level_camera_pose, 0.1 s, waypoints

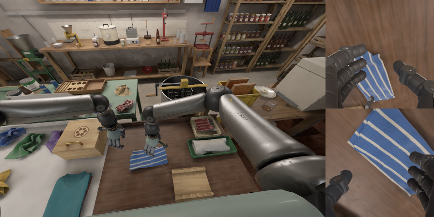R -52 683 306, 0 100 0, -51 0 -86, 86, tips 0 -52 145, 23 52 147, 0 51 147, -23 52 147. L -258 625 317, 1 100 -1, 19 1 98, 40, tips 0 30 145, 23 -28 147, 0 -28 147, -23 -28 147. Base. Camera 777, 0 73 69, 100 0 0
R487671327500600500449500414086t500500500i500500500m500500500r500500500 L435656329501600499519501598040t500500500i500500500m500500500r500500500 B500500500

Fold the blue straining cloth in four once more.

R485672325500600500437500422093t500496500i500503500m500503500r500503500 L434655329501600498520502598040
